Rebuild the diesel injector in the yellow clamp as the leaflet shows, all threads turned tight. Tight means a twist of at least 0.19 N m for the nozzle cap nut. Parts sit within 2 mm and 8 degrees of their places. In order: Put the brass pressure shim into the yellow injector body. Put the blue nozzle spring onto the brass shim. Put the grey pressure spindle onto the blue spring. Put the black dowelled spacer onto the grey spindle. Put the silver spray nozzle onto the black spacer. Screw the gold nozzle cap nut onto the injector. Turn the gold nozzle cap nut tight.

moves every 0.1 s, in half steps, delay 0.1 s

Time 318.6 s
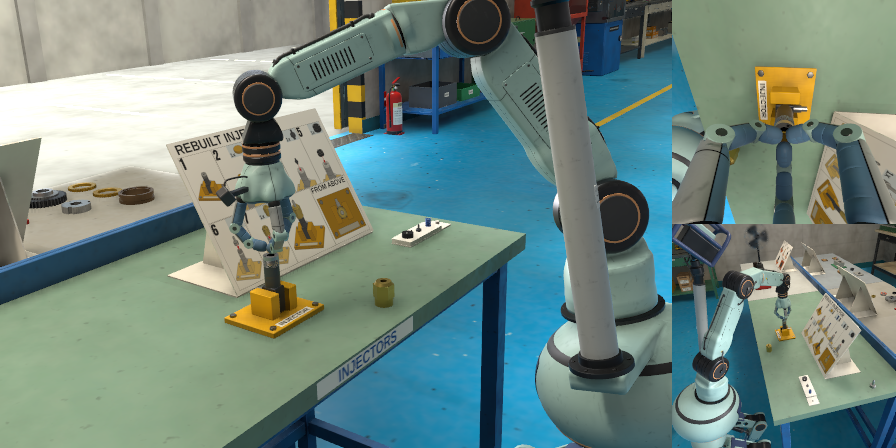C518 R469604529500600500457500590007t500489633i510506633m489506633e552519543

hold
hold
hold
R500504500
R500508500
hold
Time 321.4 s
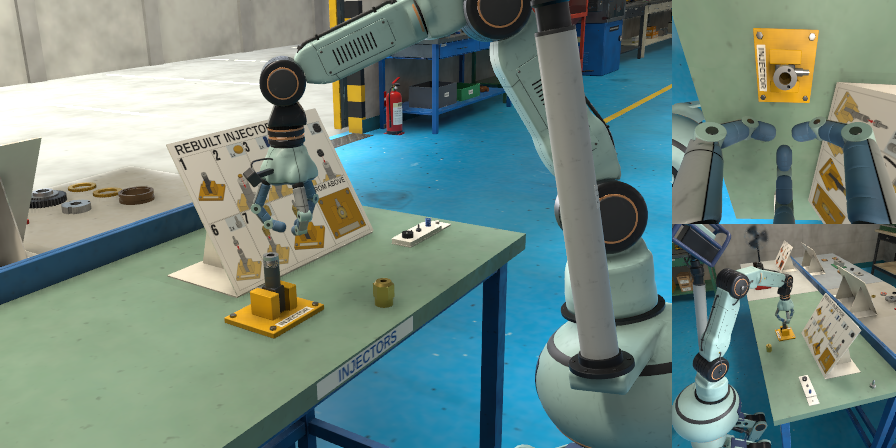C518 R480599544500600500458500591020t500481633i516509633m484509633e561513547

R574498602502506498500
R574500604502506498500
R574502604500506498500
R576504604500506498500
R574504602502506500500
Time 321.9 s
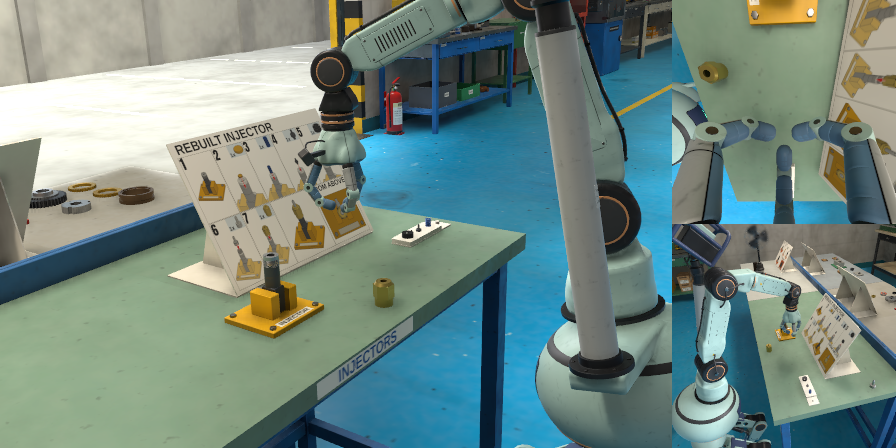C518 R500599572500600499463501593020t500481633i516509633m484509633e578507552

R574506604502506500500
R575508606502506498500
R572510604502506498500
R572512604502506498500
R574518604502506498500
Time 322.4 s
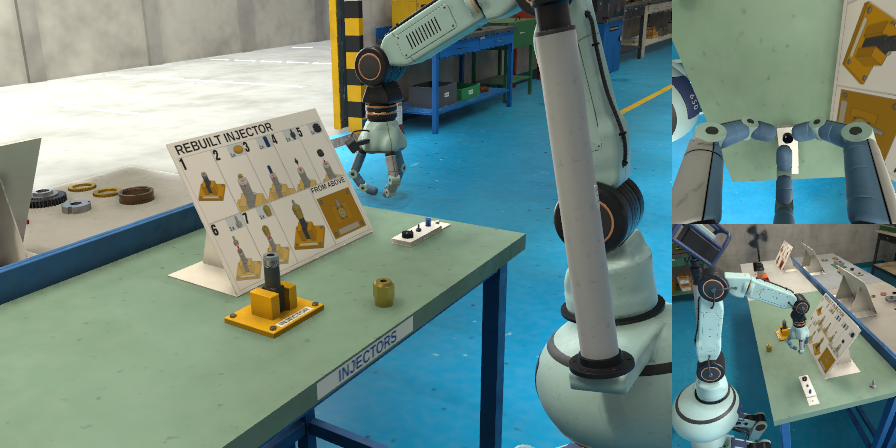C518 R520601600499600499468501595020t500481633i516509633m484509633e585505553

R574526604502506498500
R572536602502506500500
R568546594
R557560579502502498500
R542570560502502498500
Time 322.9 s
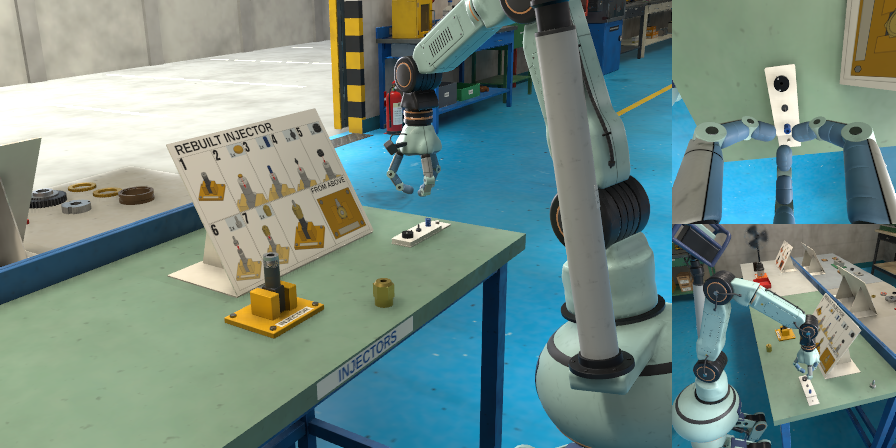C518 R540611626499600499472501596020t500481633i516509633m484509633e582507560

R522560533
R509544511
R502522502
hold
hold
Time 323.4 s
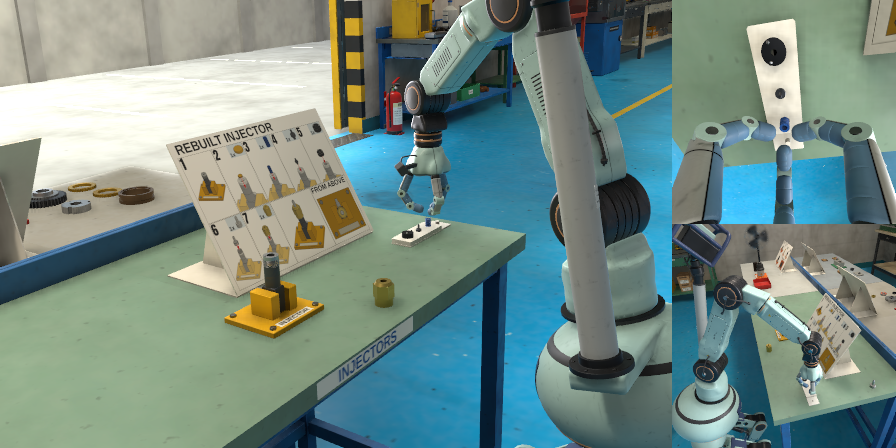C518 R544622632500600500473500596020t500481633i516509633m484509633e579511569

R498510500
R498520500
R498526500
R498528500
R500522500
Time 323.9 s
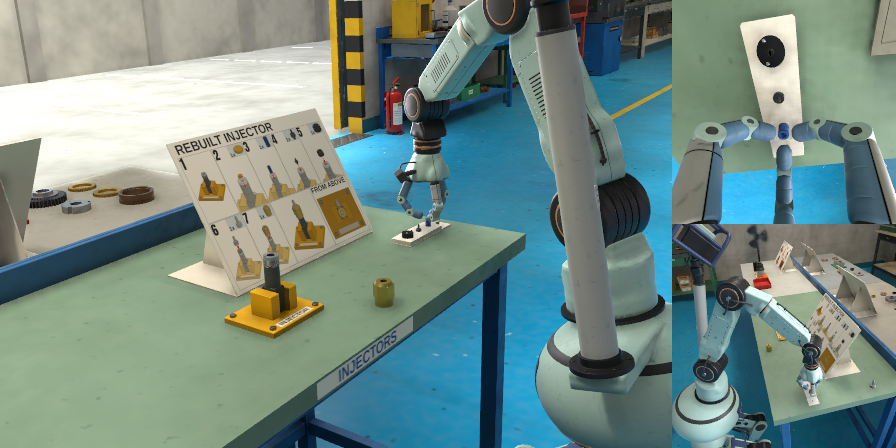C518 R544626632500600500473500596020t500481633i516509633m484509633e577512571

R500512500
R500506498
hold
hold
Rt500505500i496497500m504497500
hold
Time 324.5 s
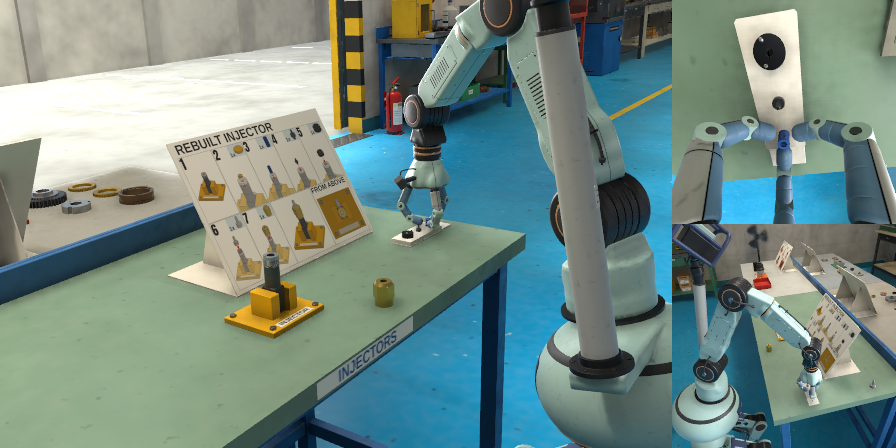C518 R544629632500600500473500596020t500481633i516509633m484509633e576513572

Rt500505500i496497500m504497500
Rt500504500i495498500m505497500
Rt500504500i495498500m505497500
Rt500500499i499499499m502499499
Rt500502497i497498496m504498496
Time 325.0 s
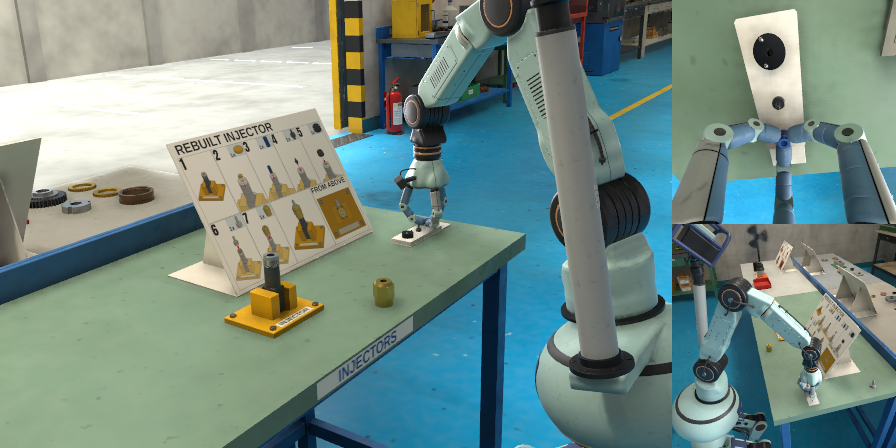C518 R544629632500600500473500596009t500488633i511506634m489506634e577513572

Ri495497495m505498495
Rm504498496
Ri496498498
hold
Rm504498498
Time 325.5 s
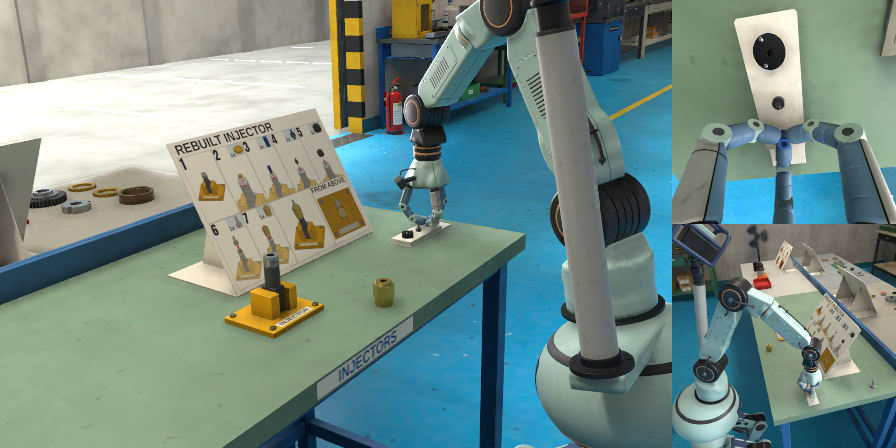C518 R544629632500600500473500596008t500487632i511506632m490506632e576513572

Rt500502499i496498497
R500498502
R500488502
R500474500
R498450494
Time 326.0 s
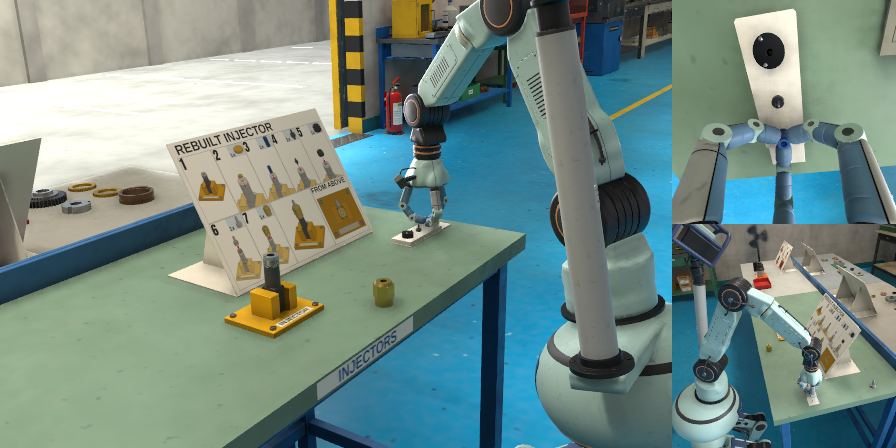C518 R544628632500600500473500596008t500487632i511506632m490506632e577513572

R489430487
R474420464500500502500
R456420441500498504500
R445430421498496504500
R439446414498496504500
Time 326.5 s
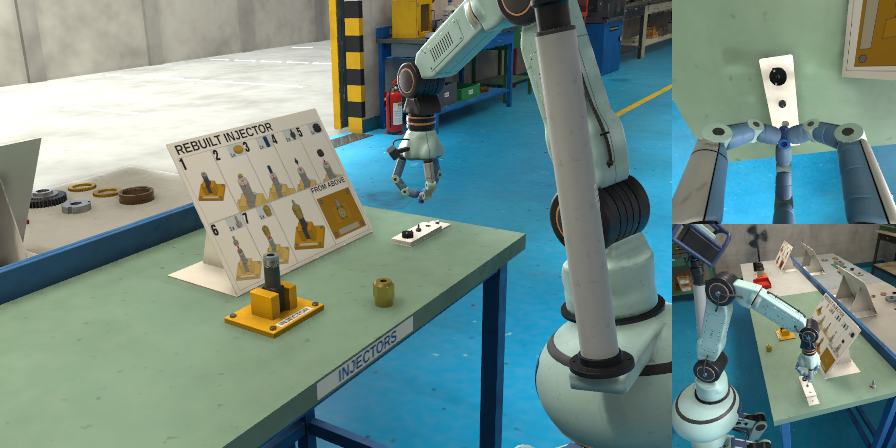C518 R538610625498600501473499596008t500487632i511506632m490506632e582507560

R432460408498496506500
R430470404498496508500
R428476402496496508500
R430482402496496506500
R428486400498496506500
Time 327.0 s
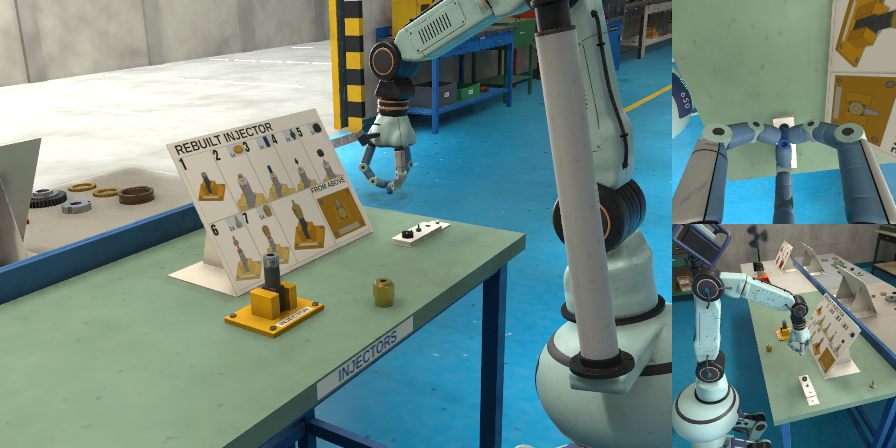C518 R520599600493600500469498595008t500487632i511506632m490506632e588504551

R428490400498496508500
R428492398496496508500
R426494398496496508500
R426498398498496508500
R428498400498496508500
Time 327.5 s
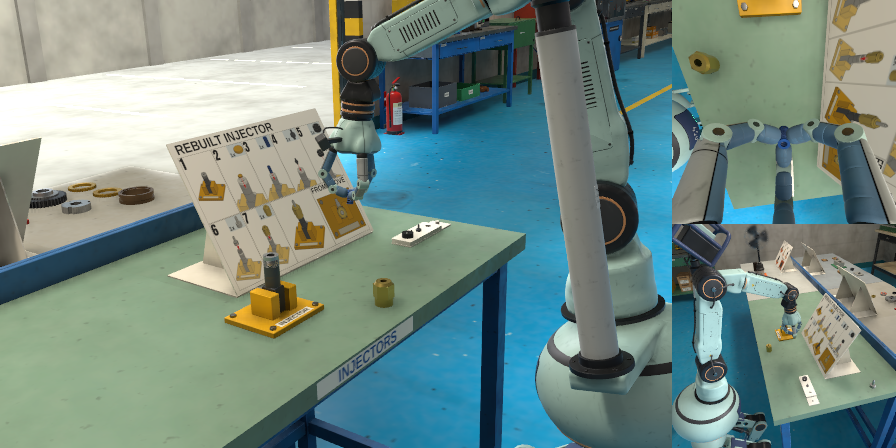C518 R500596572487599499466496594008t500487632i511506632m490506632e587505550

R428498400498494508500
R426500400498494508500
R426504398498496506500
R428508400498498506500
R434514410
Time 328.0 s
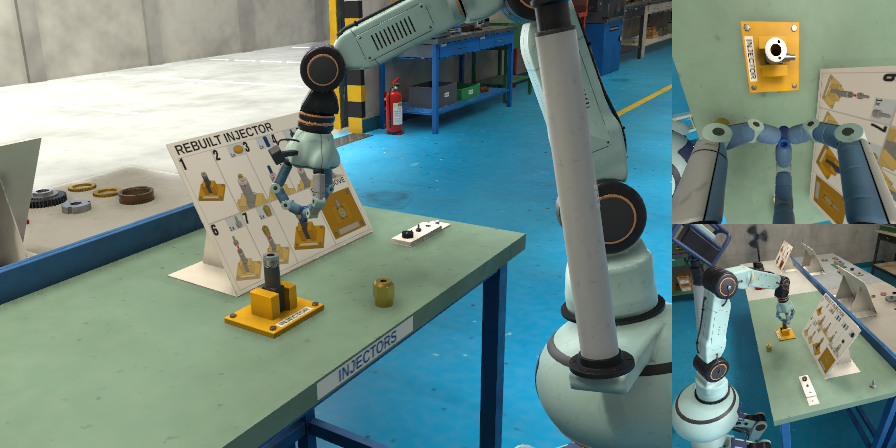C518 R481595546482598499463494593008t500487632i511506632m490506632e575508549

R448520429498498504500
R467524456
R487526481
R498516496
hold
